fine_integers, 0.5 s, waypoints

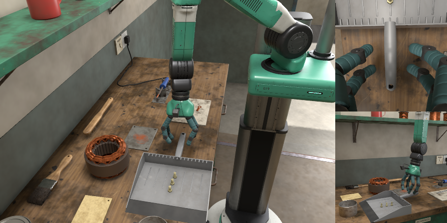R 294 -320 80, 26 4 -96, 3 -100 -3, 52, tips 19 -34 147, 18 34 147, -18 33 147, -18 -34 146. Camera 1055 -160 724, -80 -21 -56, -24 97 -3
29363,-32024,8007,-30812,-471,-4144,5227,1852,-3389,14702,1842,3438,14658,-1842,3335,14682,-1842,-3363,14638

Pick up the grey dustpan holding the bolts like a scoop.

30188,-31849,5101,-30843,-346,-4275,3237,1852,-2227,14707,1842,2512,14665,-1842,2287,14687,-1842,-2429,14645
